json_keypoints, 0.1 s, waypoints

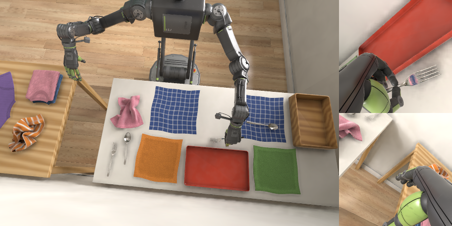R 404 -526 159, 0 0 -100, 100 0 0, 96, tips 15 -12 123, 21 106 124, 4 106 125, -13 107 122, -28 104 102. L 698 349 45, 0 1 -100, -100 -3 0, 0, tips 18 -37 106, 19 -53 108, 7 -44 67, -10 -42 59, -22 -41 54. Base. Camera 901 39 1125, -29 -3 -96, -10 99 0
{"right": {"points": [404.3, -525.8, 279.2, 346.0, -525.6, 159.3, 462.0, -525.6, 159.0], "thumb": [14.9, -12.0, 123.1], "index": [21.1, 105.6, 124.2], "middle": [3.9, 106.3, 125.3], "ring": [-12.6, 106.7, 121.6], "little": [-28.2, 104.3, 102.2]}, "left": {"points": [698.5, 347.5, 165.5, 688.4, 348.3, 45.5, 708.4, 348.9, 45.5], "thumb": [17.8, -36.6, 106.5], "index": [18.9, -52.8, 108.2], "middle": [6.5, -44.1, 66.6], "ring": [-10.4, -41.8, 59.1], "little": [-22.0, -40.9, 53.7]}, "base": [0.0, 0.0, 0.000]}

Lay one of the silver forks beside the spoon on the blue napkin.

{"right": {"points": [403.5, -525.4, 279.6, 345.4, -525.3, 159.6, 461.4, -525.3, 159.5]}, "left": {"points": [696.1, 344.2, 172.7, 684.8, 346.5, 52.8, 706.1, 347.0, 52.7], "thumb": [18.5, -39.3, 105.2], "index": [19.3, -50.4, 107.5], "middle": [6.5, -44.3, 67.1], "ring": [-10.4, -41.7, 60.4], "little": [-21.6, -40.9, 53.1]}}
